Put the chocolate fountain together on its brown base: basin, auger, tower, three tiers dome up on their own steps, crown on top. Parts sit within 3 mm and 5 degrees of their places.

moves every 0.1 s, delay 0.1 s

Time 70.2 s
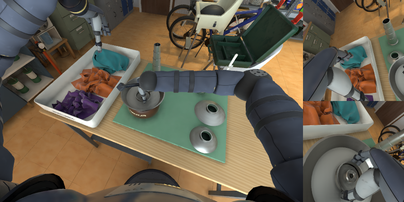C554 R489628351500600500478500598073t515502625i524589626m506589625r490543556l478542551e573569312 L454562365500600500495500400096t515512623i521394624m504394625r487393622l472396602e392552303

R500508499
R500505500
hold
hold
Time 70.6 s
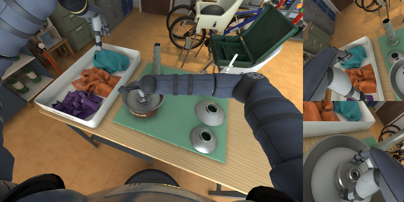C554 R488631352500600500478500598073t515501625i524589626m506589625r490543556l478542551e573570312 L454562365500600500495500400096t515512623i521394624m504394625r487393622l472396602e392552303

hold
Lr500502500
Li501500500m501500500r500520501l501508504
Li502500500r501552487l503537506
Li502500500m502500500r502563458l507561486
Lr502543447l506555457
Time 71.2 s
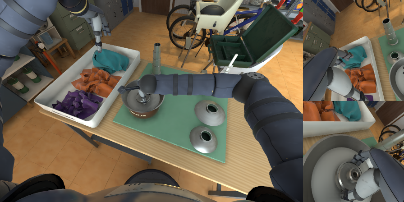C554 R488631352500600500478500598073t515501625i524589626m506589625r490543556l478542551e573570312 L454562365500600500495500400096t515512623i522395624m505394625r488417622l473408608e392552303

Lr502515460l505527453
Lr501501486
Lr500500498l500499493
R500500499t501517500i499493500m500491499 Lr500500498l500500498
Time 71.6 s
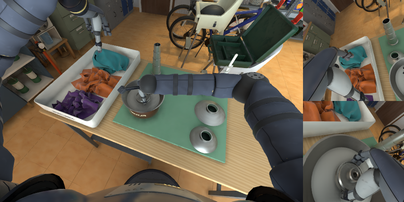C554 R488631352500600500478500598073t515501625i524589626m506589625r490543556l478542551e573570312 L454562365500600500495500400096t515512623i523394624m506394625r490460569l479461562e392552303

Rt500506500i500498500m500497500 Lr500499497l500500498
Rt500499500i500501500m500501500 Ll500500498
Rt500498500i500502500m500502500 Lr500500498
Rt500497500i500503500m500503500
Rt500496500i500504500m500504500
